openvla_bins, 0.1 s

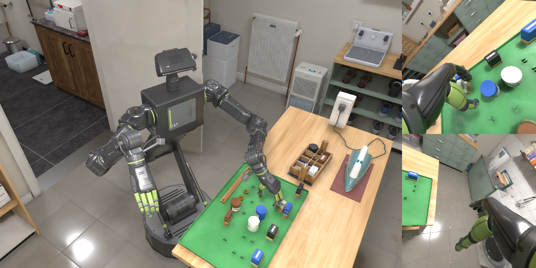R -183 228 1141, 0 77 64, 43 58 -69, 96, tips 15 -12 123, 21 106 124, 4 106 125, -13 107 122, -28 104 102. L 304 296 1447, 0 76 65, -81 -38 44, 59, tips 15 -10 124, 24 -83 125, 6 -84 125, -10 -41 66, -21 -40 59. Base. Camera 1256, 0 -77 -64

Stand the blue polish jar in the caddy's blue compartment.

128 128 128 128 128 128 255 128 128 128 128 128 128 128 128 128 128 128 128 128 128 128 120 133 125 128 128 128 156 128 128 128 128 128 128 128 128 128 128 128 128 128 128 128 128 128 128
